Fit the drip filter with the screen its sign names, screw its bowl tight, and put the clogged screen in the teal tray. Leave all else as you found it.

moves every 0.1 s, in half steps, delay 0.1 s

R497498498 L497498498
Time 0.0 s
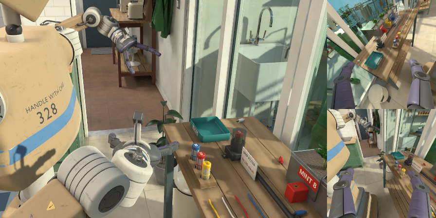C526 R492593395507531595599507491126t500426646i500574647e442594306 L486593546571550450432531434126t500575646i500426647e383572566

R497492498 L497492498e496482499
R498478499e502484504 L498478499e490452497
R497462500e504470505 L498462499e488428496
R496452499e504462505 L496450499e489420494
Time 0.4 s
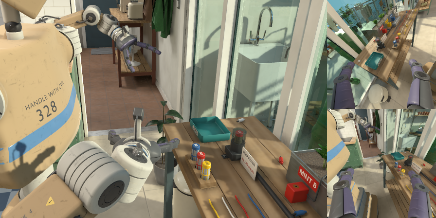C526 R492590395507531595599507491126t500426646i500574647e442592307 L486590546571550450432531434126t500575646i500426647e382567566

R497446498e505458504 L496446499e492422494
R498450499e505460504 L498450499e495430496
R498460499e502464504 L498458499e497440498
R498470499e498468503 L498468499e497442498
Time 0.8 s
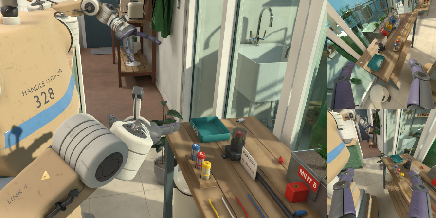C526 R492580395507531595599507491126t500426646i500574647e443583307 L486579546571551450432531434126t500575646i500426647e380550565

R497482498e498480503 L497482498e497454498
Le497478498
hold
hold
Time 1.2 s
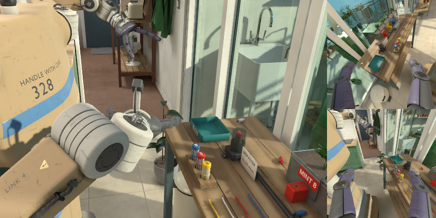C526 R492577395507531595599507491126t500426646i500574647e443579308 L486577546571550450432531434126t500575646i500426647e380541564

hold
hold
B503504505
B510513513
B517523522
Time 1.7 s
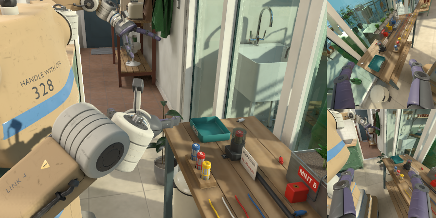C526 R493577396506531595599507491126t500426646i500574647e444579309 L485576547571550451432531433126t500575646i500426647e379541564

L506502509 B523532532
B529540540
R502498507 B532546545
B535550549
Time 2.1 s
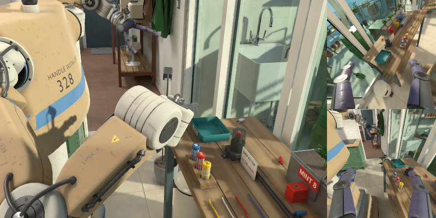C526 R507577416498531595600507500126t500426646i500574647e466579325 L485576566575550458438531427126t500575646i500426647e379541574

B537553553
B537553553
B535550550
B533547546
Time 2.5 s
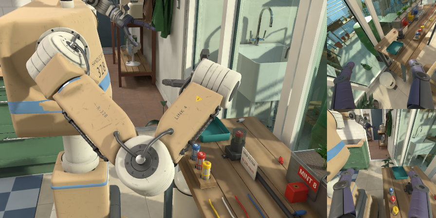C526 R526577453483531594599507516126t500426646i500574647e499579356 L482577598581550469450531419126t500575646i500426647e374541588

B528540539
B523532532
B516522522
B509512512
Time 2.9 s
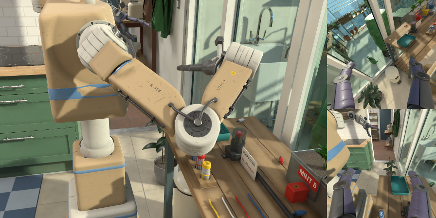C526 R536577485472531591596507528126t500426646i500574647e521579385 L475577623584550479460530413126t500575646i500426647e369541600

hold
hold
hold
hold
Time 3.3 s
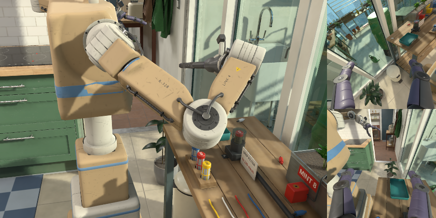C526 R537577489470531590595507530126t500426646i500574647e525579389 L473576626584550481462531413126t500575646i500426647e368541601

hold
hold
hold
hold
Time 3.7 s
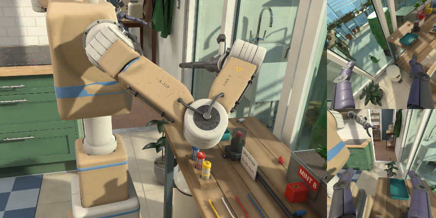C526 R537577490470531590595507530126t500426646i500574647e525579390 L473577627584550481462531413126t500575646i500426647e368541602

hold
hold
R516514499488500496500t500510500i500490500e516472502 L513506480499502502500t500489500i500511500
R532534501473500492500t500512500i500488500e531446509 L528518461498504503500t500488500i500512500
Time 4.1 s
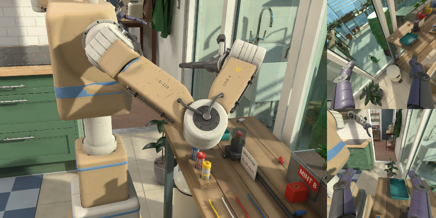C526 R537577489470531590595507530126t500426646i500574647e525579390 L473577627584550481462531413126t500575646i500426647e368541602

R550550503461500488500t500511500i500489500e543424523 L543528457496508505500t500489500i500511500
R562564505451502485500t500508499i500490499e552416544 L556534460495510504500t500492499i500510499
R568570507445502483500t500506500i500489500e548412562 L566540463494510505500t500494500i500511500
R566570505445502483500t500505500i500489500e541414574 L569544462495508506500t500494500i500511500
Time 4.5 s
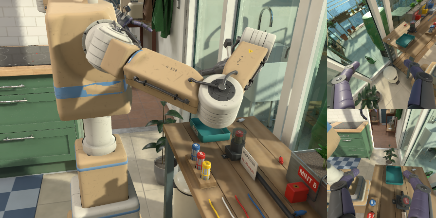C526 R548589490473556579596507528104t500439646i500560647e534565395 L482583618582552475457527414105t500561646i500440647e374543609

R566570505443504482500t500506500i500488500e536414591 L574546453495508506500t500494500i500512500
R565574504443504482500t500507500i500489500e530420606 L579548439495508506500t500493500i500512500
R562574505445502480500t500508500i500496500e518432622 L579548429496508505500t500493500i500512500
R559574505446502482500t500508500i500496500e505450642 L579546419498508506500t500492500i500512500
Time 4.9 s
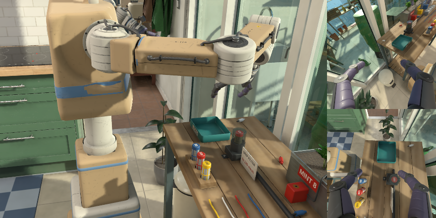C526 R563606491482585549597507524083t500447646i500546647e542547415 L499594608577555468450521416082t500553646i500454647e389546623

R548576504447502480500t500508500e490476651 L576544407497508508500t500492500i500512500
R535578504450502480500t500499500i500494499e476506650 L572544396495510506500t500492500i500505500
R515566504459502484500t500507500i500480497 L562538389496510505500t500492500i500505500
R499548504473502489500t500502500i500500499 L552534386498508506500t500489500i500503500
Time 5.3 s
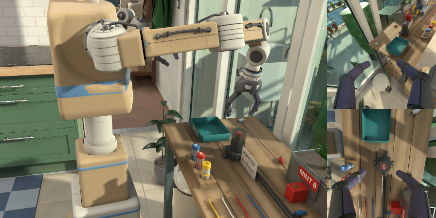C526 R575623491495599513598502521071t500455646i500542647e541541445 L517605589572557461443516419060t500543646i500467647e414551633

R492528501485500493500t500503500i500505501 L542528379498508506500t500498499i500504499
R491510498 L530522382498508506500t500490498i500518496
L519518389498508506500t500498500i500503500
L514518395497508508500t500488498i500514496e600520471
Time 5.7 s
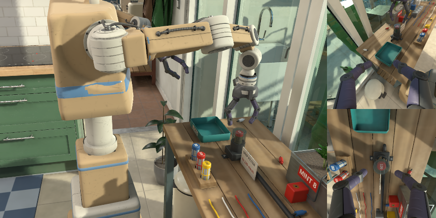C526 R576630492500600500598500520065t500457646i500539646e537545456 L526611567567560456438512422050t500536646i500470646e440558633

L527524405497508508500t500499501i500492502e600524461
L546530414498510506500e596536450
L554536416500510507500e592540442
L556534420500508507500
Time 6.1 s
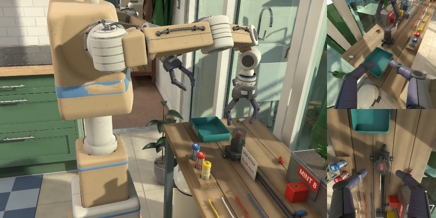C526 R576630492500600500598500520068t500457646i500542647e537545456 L533618543559562449432506427038t500529646i500475646e462564625

L556534420498506506500
L550532425498506506500
L541526440499506504500e546532440
L530518457500504503500e526534452
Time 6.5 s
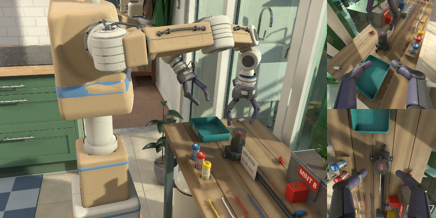C526 R576630492500600500598500520068t500457646i500542647e537545456 L545626526553565445427501431043t500530646i500470647e478571610

L514506478e512522474
L502498494500500500500
L497498500
hold
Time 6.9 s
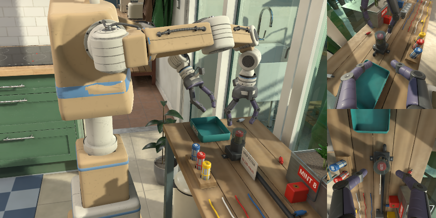C526 R576630492500600500598500520068t500457646i500542647e537545456 L549629520551566444426500433044t500530646i500470647e482575604

hold
hold
R494498495
R490496493 L496496499
hold
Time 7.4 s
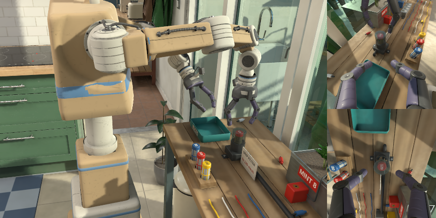C526 R576630492500600500598500520068t500457646i500542647e537545456 L549629520551566444426500433044t500530646i500470647e482575604

L497496498
hold
R494496498 L498496499
R494498498
R495514496
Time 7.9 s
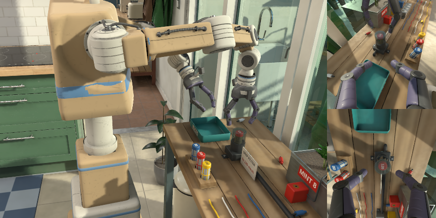C526 R575630491500600500598500520068t500457646i500542647e538544455 L549629520551566444426500433044t500530646i500470647e482575604

R497534498
R497544498
R497544498
R497538498
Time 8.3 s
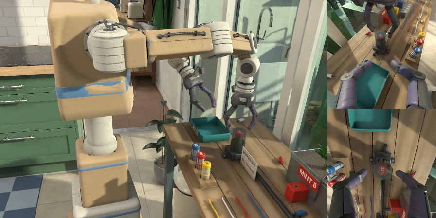C526 R575638491500600500598500520068t500457646i500542647e537549456 L549629520551566444426500433044t500530646i500470647e482575604

R497528498t500504500i500496500
R495516496t500512500i500488500
hold
R495496496501502498500t500512500i500488500
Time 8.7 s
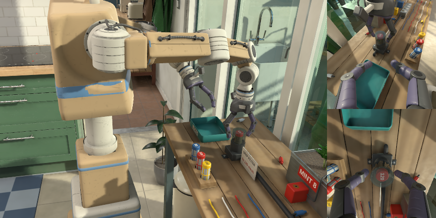C526 R576643492500600500598500520055t500464646i500536647e536554458 L549629520551566444426500433044t500530646i500470647e482575604

Rt500505499i500492498
Rt500513496i500478494
Rt500523491i500465486
R494496495500502500500t500526490i500461483
R494496495500500500500t500528490i500459483
R495496494500494500500t500527490i500459483
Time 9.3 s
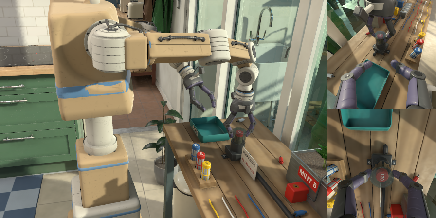C526 R576643492500600500598500519044t500471646i500531646e536554458 L549629520551566444426500433044t500530646i500470647e482575604

R495494494500486500500
R496494495500482500500
R496496495500484500500
R496496495500488500500
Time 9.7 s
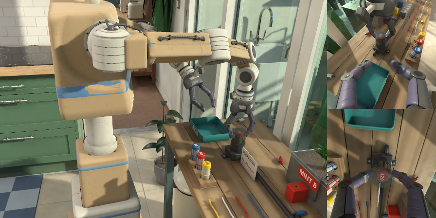C526 R576643492500600500596500527044t500471646i500531646e536554458 L549629520551566444426500433044t500530646i500470647e482575604

hold
hold
R495494496500450500500
R494494495500402500500
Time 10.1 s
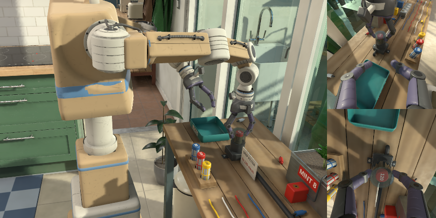C526 R576643492500600500595500531044t500471646i500531646e536554458 L549629520551566444426500433044t500530646i500470647e482575604

R496494495500384500500
R495494496500386500500e496492505
R495494496501382498500e499504502
R497494498501382498500
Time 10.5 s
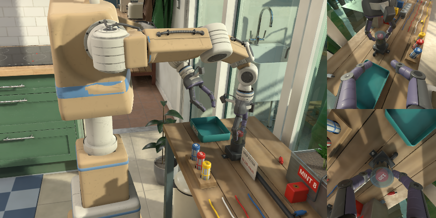C526 R575643491500600500546500589043t500471646i500531646e537550457 L549629520551566444426500433044t500530646i500470647e482575604

R496494499500386500500e496502509
R496494499500386500500e496510509
R494492501500386500500
R494492501500384500500e494502511
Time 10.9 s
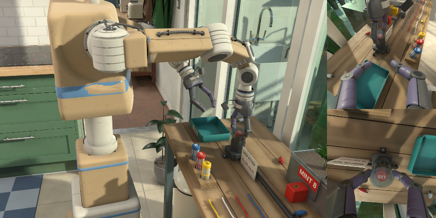C526 R576643491500600500462500593044t500471646i500531646e537551457 L549629520551566444426500433044t500530646i500470647e482575604

R493492502500382500500e494504511
R493492502501384498500e499500504
R492492501501384498500e499504504
R492492501500384500500e494506511
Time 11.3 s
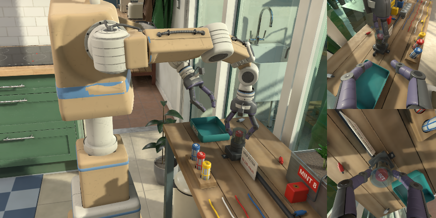C526 R576643491500600500405500531044t500470646i500530646e537550457 L549629520551566444426500433044t500530646i500470647e482575604

R490492503500384500500e497500510
R490492503500384500500e496498509
R489492502500384500500e496506509
R489492502500382500500e496506509
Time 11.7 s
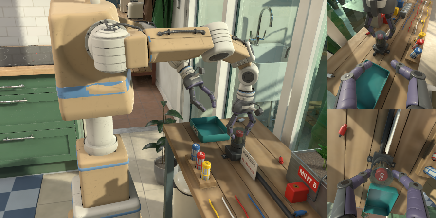C526 R576643491500600500414500448044t500470646i500530646e537549457 L549629520551566444426500433044t500530646i500470647e482575604

R490492500502384501500i500461484e500500507
R488492499500384500500e498504506
R488492499500386500500e498504509
R488492499500386500500e500500507
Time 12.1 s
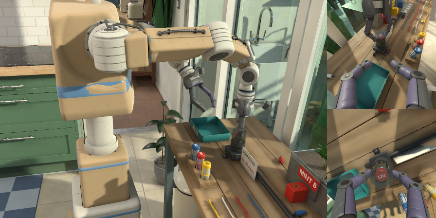C526 R577643491500600500485500401044t500470646i500530647e537550457 L549629520551566444426500433044t500530646i500470647e482575604

R490490497500384500500e501492506
R488492496500392500500
R488492496499430502500
hold
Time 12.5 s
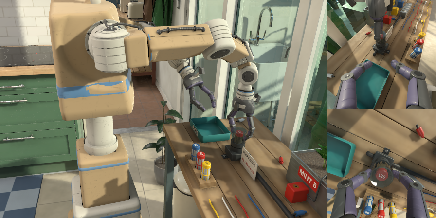C526 R576643492501600500563500423044t500470646i500531647e537547456 L549629520551566444426500433044t500530646i500470647e482575604

Rt500526491i500461484
hold
Rt500520494i500470490
R490494493t500507499i500489498
R492496491t500499500i500501500
Rt500497500i500503500
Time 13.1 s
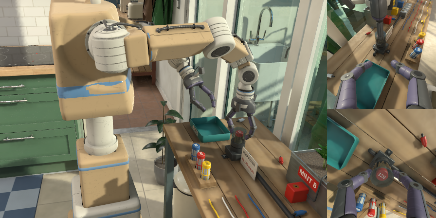C526 R576643492501600500572500430045t500470646i500531647e537547457 L549629520551566444426500433044t500530646i500470647e482575604

R493498492502510501500t500496500i500504500
R495498496502550501500
R497500498500594500500
R497500498500616500500
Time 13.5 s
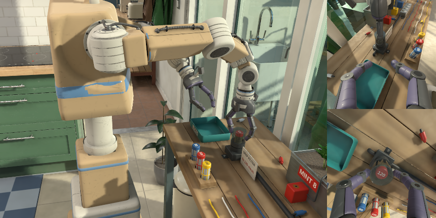C526 R576642491500600501560500420053t500466646i500535647e537548456 L549629520551566444426500433044t500530646i500470647e482575604

R495498496500618500500i500500499
R494496498500620500500t500499500
R492496497500618500500
R494496495500620500500
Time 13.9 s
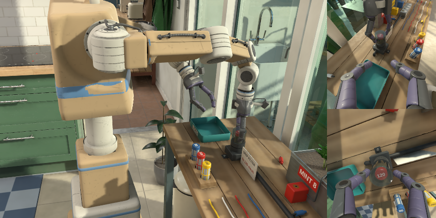C526 R576643491500600500488501401054t500465646i500536647e537552457 L549629520551566444426500433044t500530646i500470647e482575604

R494498495499620502500e490512520
R492498497502618501500e493508512
R495496496500618500500e496502509
R495498494500620500500
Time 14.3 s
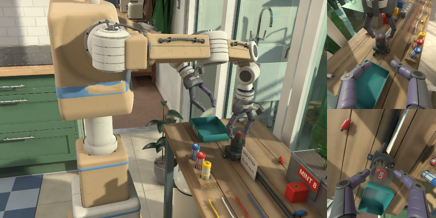C526 R576642491500600500409500458054t500465646i500535646e536555458 L549629520551566444426500433044t500530646i500470647e482575604

R494496495500618500500e498504506
R494496495500618500500e498500506
R494496495500618500500e497502508
R492496497502618501500e498504506
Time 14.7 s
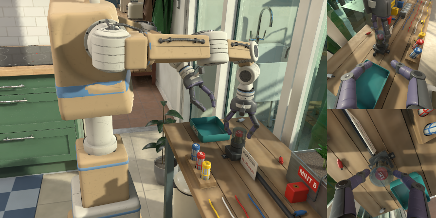C526 R576643491500600500411500545054t500465646i500535646e536555458 L549629520551566444426500433044t500530646i500470647e482575604

R494496495502622501500e499502504
R494498495500620500500e497504508
R494496495500620500500e497506508
R492496497500618500500e497504508
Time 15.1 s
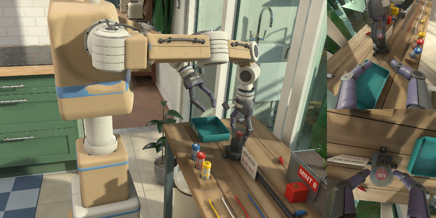C526 R576643491500600500479500598054t500465646i500535646e536555458 L549629520551566444426500433044t500530646i500470647e482575604

R494498495500620500500e498502506
R495496496500620500500e496500509
R495496496500620500500e496502509
R495496496500620500500
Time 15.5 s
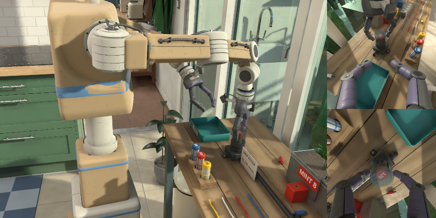C526 R576643491500600500562500578054t500465646i500535646e536555459 L549629520551566444426500433044t500530646i500470647e482575604

R492498497502612501500t500505500i500495500e495506506
R494498495500570500500e498500503
R494496495501524498500t500505500e499504502
Rt500501500i500495500e498508503
